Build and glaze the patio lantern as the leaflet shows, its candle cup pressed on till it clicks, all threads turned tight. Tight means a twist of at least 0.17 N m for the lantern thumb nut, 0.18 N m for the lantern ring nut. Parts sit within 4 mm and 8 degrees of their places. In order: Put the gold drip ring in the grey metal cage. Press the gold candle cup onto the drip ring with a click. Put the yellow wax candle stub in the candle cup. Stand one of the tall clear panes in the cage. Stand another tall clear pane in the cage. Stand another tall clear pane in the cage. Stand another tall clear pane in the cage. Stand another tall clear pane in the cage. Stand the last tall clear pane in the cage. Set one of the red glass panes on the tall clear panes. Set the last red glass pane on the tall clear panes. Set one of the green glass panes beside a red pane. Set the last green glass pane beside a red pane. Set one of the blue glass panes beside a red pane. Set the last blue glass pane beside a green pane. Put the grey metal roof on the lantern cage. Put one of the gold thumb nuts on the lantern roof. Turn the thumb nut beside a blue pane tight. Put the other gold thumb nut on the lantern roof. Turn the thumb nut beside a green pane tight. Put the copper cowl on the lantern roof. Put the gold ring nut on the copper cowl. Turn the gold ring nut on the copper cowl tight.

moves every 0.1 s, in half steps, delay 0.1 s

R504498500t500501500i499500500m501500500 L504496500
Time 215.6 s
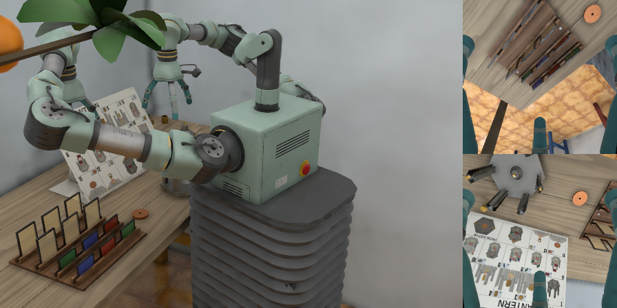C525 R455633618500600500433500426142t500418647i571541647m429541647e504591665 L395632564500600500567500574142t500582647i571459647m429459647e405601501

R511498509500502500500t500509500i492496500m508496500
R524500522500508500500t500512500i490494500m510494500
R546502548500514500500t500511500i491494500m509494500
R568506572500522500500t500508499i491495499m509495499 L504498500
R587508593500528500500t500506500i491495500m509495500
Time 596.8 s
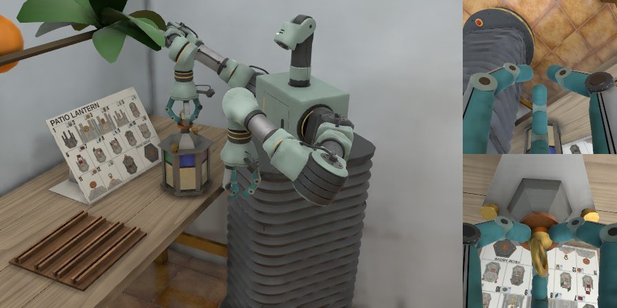C525 R465654634500600500427500432022t500481632i516510632m483509631e453597703 L507660532500600500437500423019t500518646i515491646m486491647e549621480

Rt500504498
R502496502500508500500i494496496
R502498502500548500500e502496500
R502498502500596500500
R504498502500638500500
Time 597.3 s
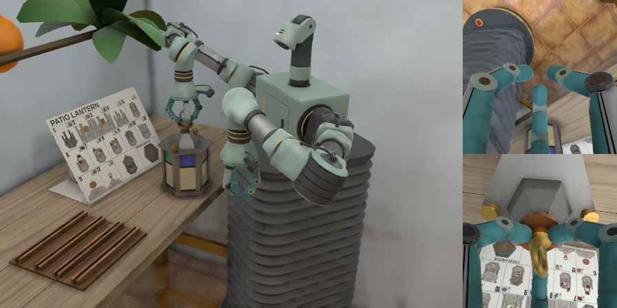C525 R465654634500600500424500435021t500481631i516509631m483509631e453597703 L507660532500600500437500423019t500518646i515491646m486491647e549621480

R504498502500656500500
R502498502500664500500i492496496m506496496
R502498502500666500500t500505497i491496494m508495495
R504498500500666500500t500506497i489495494m509494495e496506498
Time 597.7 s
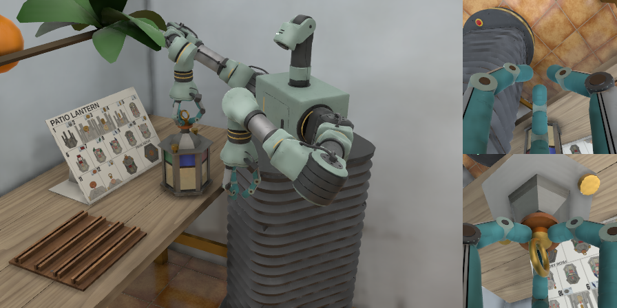C525 R465654634500600500400500504021t500481631i516509631m484510631e453598703 L507660532500600500437500423019t500518646i515491646m486491647e549621480

R504498500500666502500t500507496i488495493m509494494
R504498500500666502500
R504498502500666502500
R502498502500666500500
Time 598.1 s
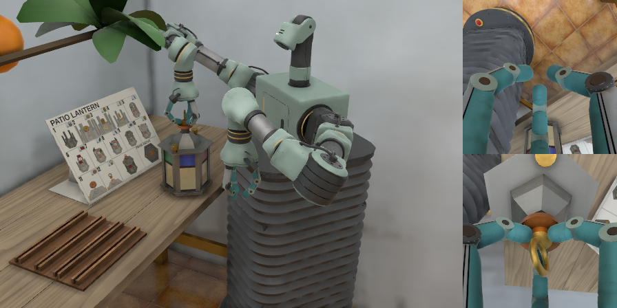C525 R465654634500600500440500580020t500482631i516509632m485509631e452599703 L507660532500600500437500423019t500518646i515491646m486491647e549621480

R502498502500666500500t500506497e496506500
R504498502500666500500
R504498502500666500500
R504498500500664500500
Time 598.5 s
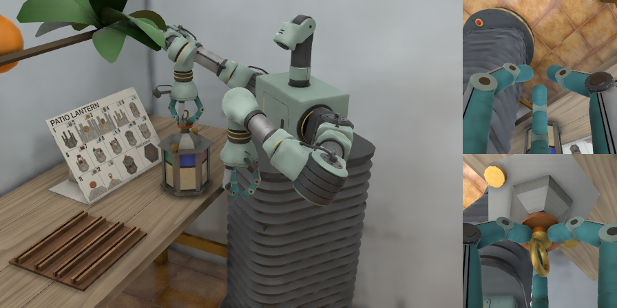C525 R465654634500600500512500599020t500482631i516509632m484509631e452600703 L507660532500600500437500423019t500518646i515491646m486491647e549621480

R504498500500664500500
R504498500500666500500
R504498500500666500500
R504498500500666500500e496506496
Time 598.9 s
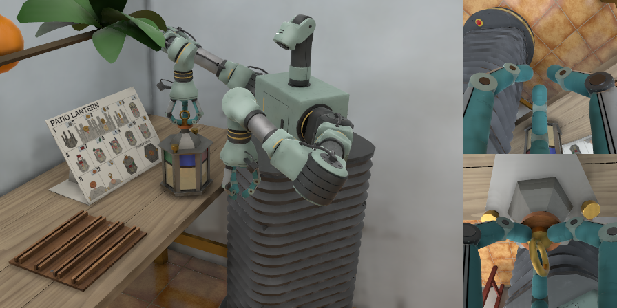C525 R465654634500600500589500545020t500482631i516509632m484509631e451601703 L507660533500600500437500423019t500518646i515491646m486491647e549621480

R504498500500666500500
R504498500500666500500
R502498500500658500500
R502498500500616500500i488496493m508494495
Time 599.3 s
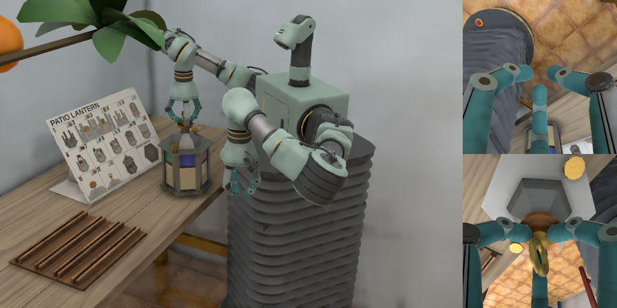C525 R465654634500600500595500470020t500481632i516509631m484509631e450603703 L507660533500600500437500423019t500518646i515491646m486491647e549621480

R502498500502570500500
hold
Rt500505497i490498494m506494496
R502498500500502500500t500506496i489498493m507493495
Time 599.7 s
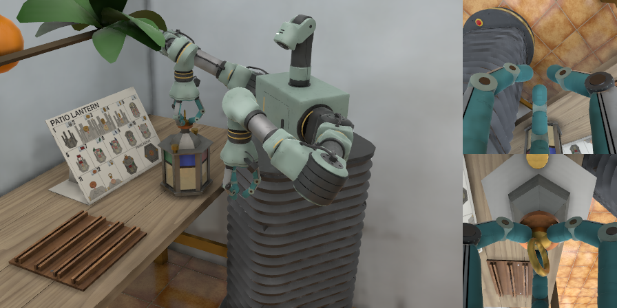C525 R465654634500600500560500420020t500482631i516508632m484509631e449604702 L507660532500600500437500423019t500518646i515491646m486491647e550621480

hold
Rt500505497i491498495m506495496
Rt500502499i497499499m502498499
R502496500500492500500t500499500i501500500m500501500
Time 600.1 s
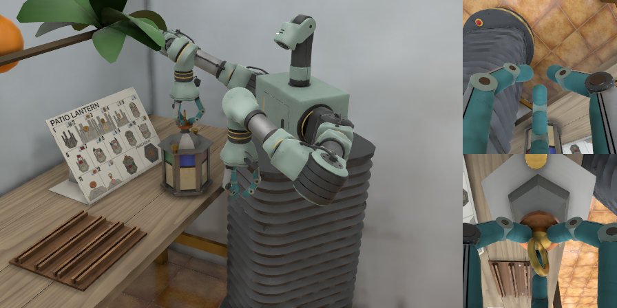C525 R465654634500600500559500420020t500481631i515508631m484509631e449604702 L507660533500600500437500423019t500518646i515491646m486491647e549621480

R502496500500452500500t500498500i502501500m498501500
R502496502500404500500t500497500i503502500m497502500
R502496502500364500500t500497500
R502496502500346500500t500504501i496499501m503499501
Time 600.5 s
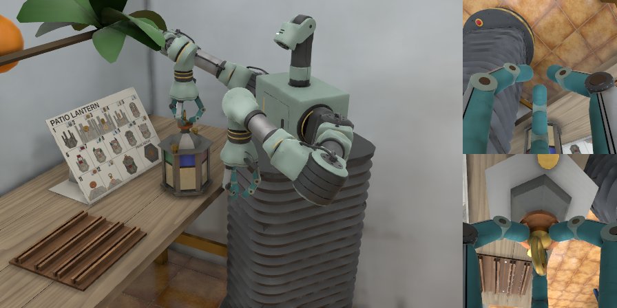C525 R465653634500600500579500439026t500479632i518510632m482511631e450603702 L507660532500600500437500423019t500518646i515491646m486491647e549621480

R502500502500338500500i496499501m503498501e506488502
R502502500500344500500
R502502500500384500500t500500499i499499499m500499500
R504502500500432500500t500507495i490493492m510495493
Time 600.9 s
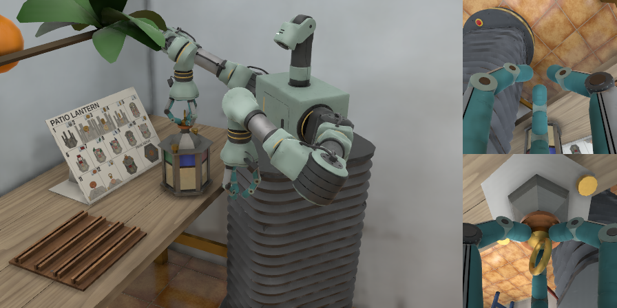C525 R465654634500600500599500517022t500481633i516510633m482509633e451602702 L507660533500600500437500423019t500518646i515491646m486491647e549621480

Rt500514490i482488484m519491485
Rt500517488i479486481m522490482
Rt500518488i478486480m522489482
Ri478485480m523489482
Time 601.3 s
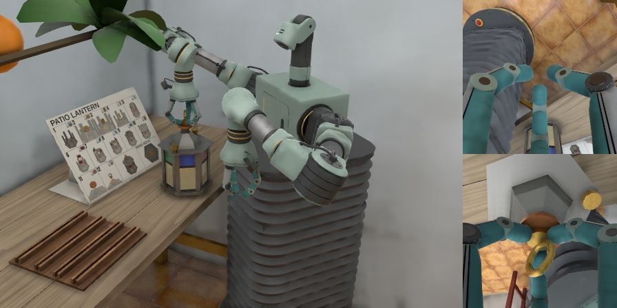C525 R465654634500600500593500536020t500482632i515510632m484508631e451601702 L507660532500600500437500423019t500518646i515491646m486491647e549621480

hold
hold
R502496502500524500500
R502496502500548500500
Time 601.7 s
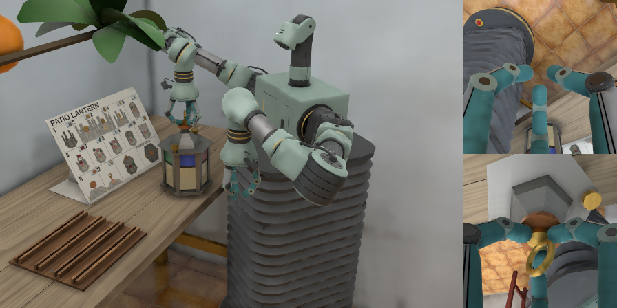C525 R465654634500600500593500536020t500482632i515509632m484509631e451601703 L507660532500600500437500423019t500518646i515491646m486491647e549621480

R502496502500570500500t500517488i479486481m521489483
R502496502500580500500i478486481
R502496502500582500500t500518487i477486480m521488482
R502496502500582500500
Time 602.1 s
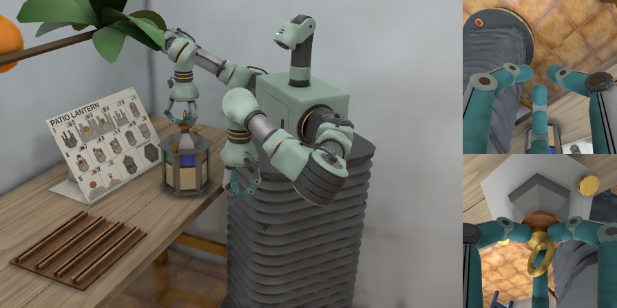C525 R465654634500600500600500503019t500482632i516508632m486510631e450602703 L507660532500600500437500423019t500518646i515491646m486491647e550621480

R502496502500574500500
R504496502500566500500
R504496502500558500500e500498498
R504498502500554500500i476488480m519487482
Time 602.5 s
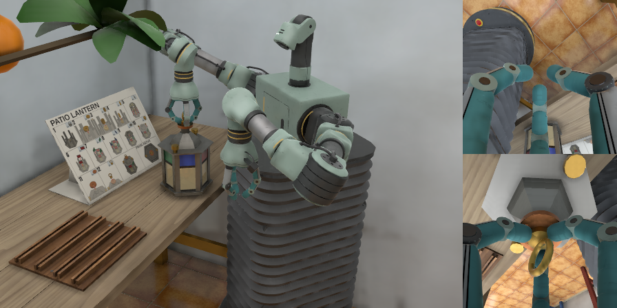C525 R465654634500600500594500465020t500482632i517508632m486510631e450603702 L507660532500600500437500423019t500518646i515491646m486491647e550621480

R504498504500544500500
R504498504500534498500t500517487i476489481m517486483
R504498502500524498500
R502498500500496500500
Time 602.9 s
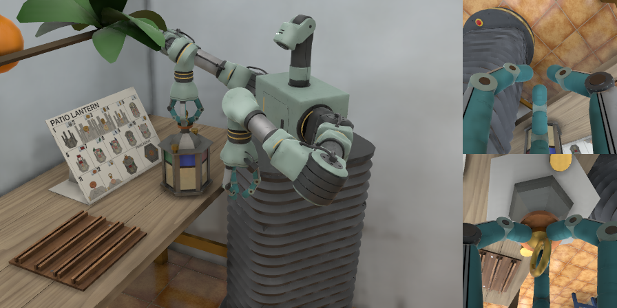C525 R465654634500600500583500444020t500482632i517506632m487511631e450603702 L507660532500600500437500423019t500518646i515491646m486491647e549621480

hold
hold
R502498500i476491482m517485484
hold
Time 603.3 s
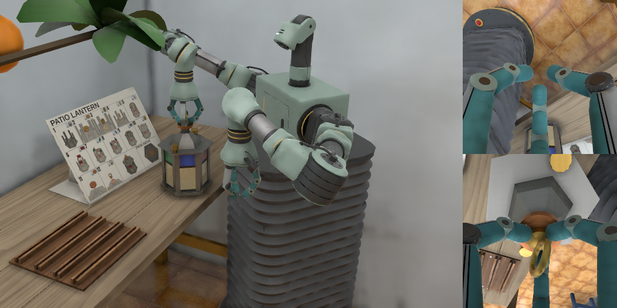C525 R465654634500600500585500447020t500482632i517507632m486511631e450603702 L507660533500600500437500423019t500518646i515491646m486491647e549621480

R502498500500502500500
R502496500500510500500
R502496502500518500500
Ri477492482m517484484
R502496502500512500500
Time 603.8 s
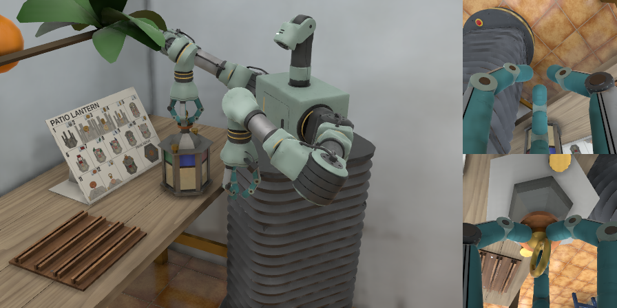C525 R465654634500600500583500444020t500482632i517506632m486511631e450603702 L507660532500600500437500423019t500518646i515491646m486491647e549621480

hold
Rt500516488i476493482m516483484
hold
hold
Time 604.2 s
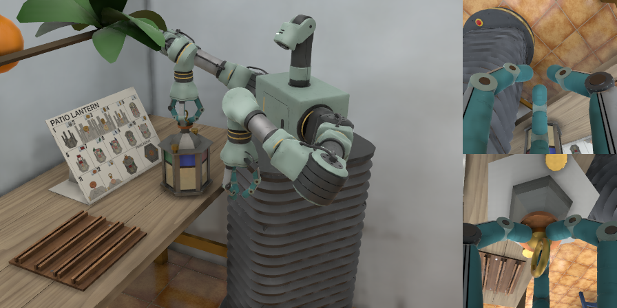C525 R465654634500600500580500441020t500482632i517506632m486511631e450603702 L507660532500600500437500423019t500518646i515491646m486491647e549621480

Rt500512492i483494489m513489490
R502494500t500504498i494498497m504496498
Rt500499500i501500500m499500500
Rt500498500i502501500m498501500
Rt500497499i502502499m497501499
Rt500496499i503503499m496501499
Rt500489501i509508500m489504500
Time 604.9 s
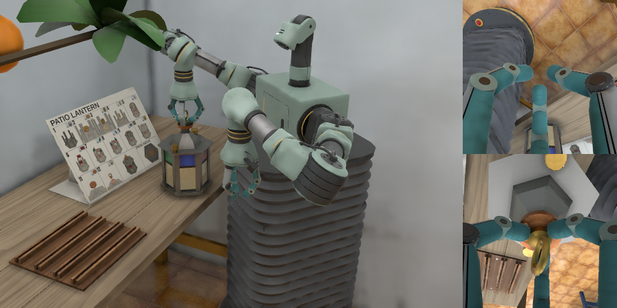C525 R465654634500600500580500440024t500480633i519507633m484512632e450603702 L507660532500600500437500423019t500518646i515491646m486491647e549621480

R502498502i508507501
Rt500494500m493502501
R502496502i502503500
R502480502m499500501
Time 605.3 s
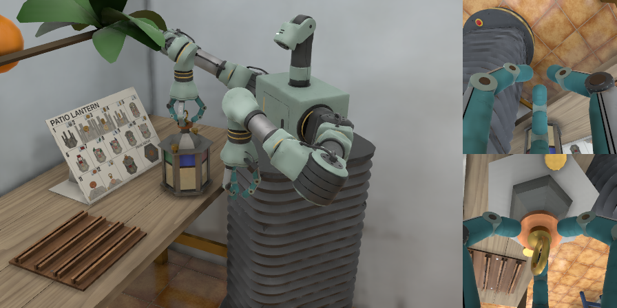C525 R465653634500600500580500440044t500469633i527514633m474516632e450603702 L507660532500600500437500423019t500518646i515491646m486491647e549621480

R502458500t500497502i504504504m495503505
R502428500t500493509i509506512m489506513
R502406506t500489512i510506512
R493394532
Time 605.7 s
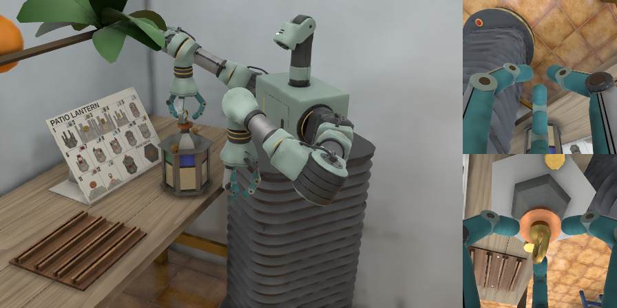C525 R465650634500600500580500440049t500468633i529517635m471517635e451600702 L507660532500600500437500423019t500518646i515491646m486491647e549621480

R483394563i502501503
R470406598t500499502
R460426623
R454460641t500499500
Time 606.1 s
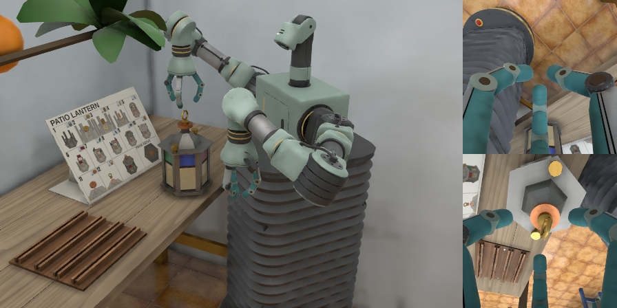C525 R462633641500600500580500440069t500458645i537522645m463522645e458594708 L508660532500600500437500423019t500518646i515491646m486491647e549621480

R454490647
R454512647
R457522637
R465522613
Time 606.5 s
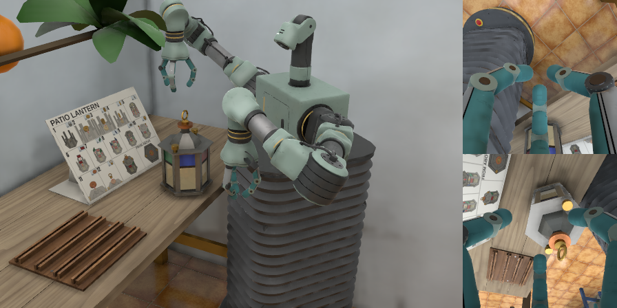C525 R455629663500600499580499440069t500457645i537522645m463522645e468599726 L507660533500600500437500423019t500518646i515491646m486491647e550621480

R473518586
R484510551
hold
R499500508
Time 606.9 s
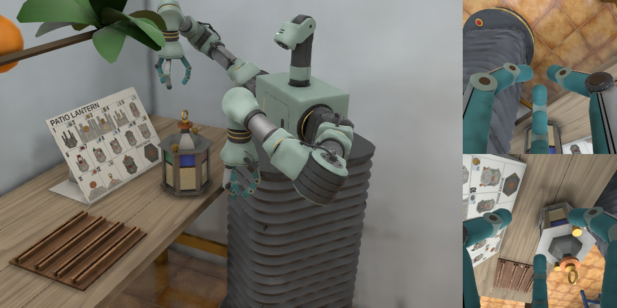C525 R450632678500600499580499440069t500457645i537522645m463522645e476605735 L507660533500600500437500423019t500518646i515491646m486491647e549621480

hold
hold
hold
hold
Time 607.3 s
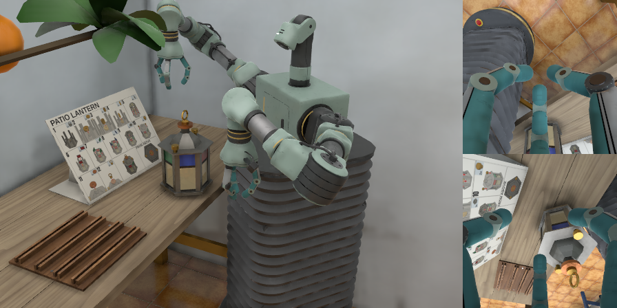C525 R450632679500600500580500440069t500457645i537522645m463522645e476606736 L507660533500600500437500423019t500518646i515491646m486491647e549621480

hold
hold
hold
hold
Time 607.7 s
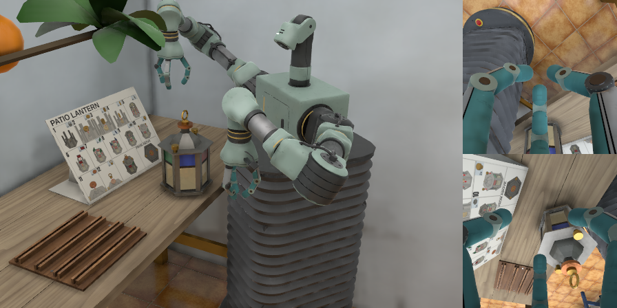C525 R450633679500600500580500440069t500457645i537522645m463522645e476606736 L507660533500600500437500423019t500518646i515491646m486491647e549621480

hold
hold
hold
hold
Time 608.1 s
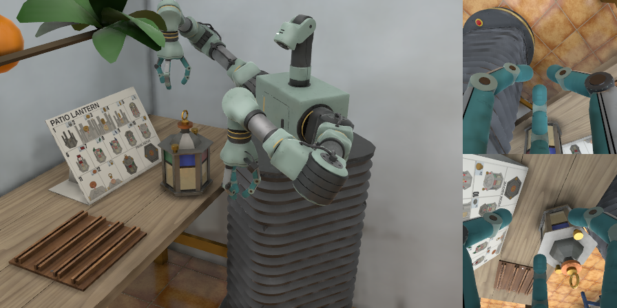C525 R450633679500600500580500440069t500457645i537522645m463522645e476606736 L507660533500600500437500423019t500518646i515491646m486491647e549621480

done
